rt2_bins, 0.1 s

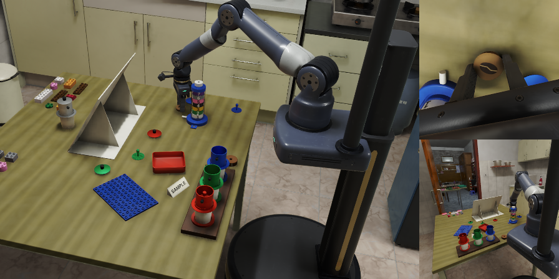R 558 -294 797, 0 0 -100, 37 -93 0, 42. Base. Camera 309 1411 1813, 6 -82 -57, -99 -10 5

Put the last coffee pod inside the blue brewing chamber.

0 128 128 128 128 128 128 159 128 128 128
